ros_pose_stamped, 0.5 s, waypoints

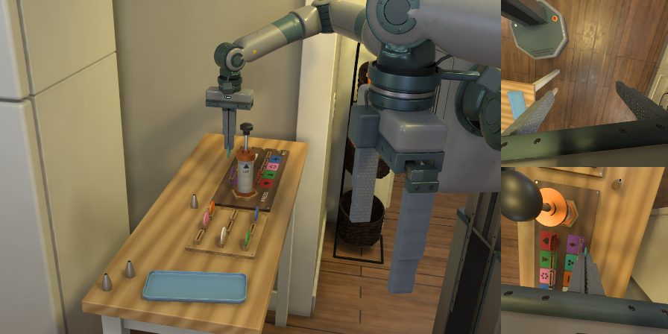R 438 -548 924, 0 1 -100, 95 -30 0, 2. L 352 433 1215, 0 0 -100, 0 100 0, 128. Base. Camera 564 932 1548, -12 -90 -42, -99 11 3
right_pose: {position: {x: 0.4378, y: -0.5482, z: 0.9240}, orientation: {x: -0.807, y: -0.590, z: -0.001, w: 0.003}}
right_gripper: {position: 0.0018}
left_pose: {position: {x: 0.3518, y: 0.4332, z: 1.2146}, orientation: {x: 0.000, y: -1.000, z: 0.001, w: 0.001}}
left_gripper: {position: 0.1280}
base: {forward: 0.0000, left: 0.0000, turn_left: 0.000}

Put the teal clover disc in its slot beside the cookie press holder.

right_pose: {position: {x: 0.4088, y: -0.6042, z: 0.8732}, orientation: {x: -0.808, y: -0.590, z: 0.002, w: 0.001}}
right_gripper: {position: 0.0000}
left_pose: {position: {x: 0.3523, y: 0.4331, z: 1.2146}, orientation: {x: 0.000, y: -1.000, z: 0.000, w: 0.001}}
base: {forward: 0.0000, left: 0.0001, turn_left: 0.000}
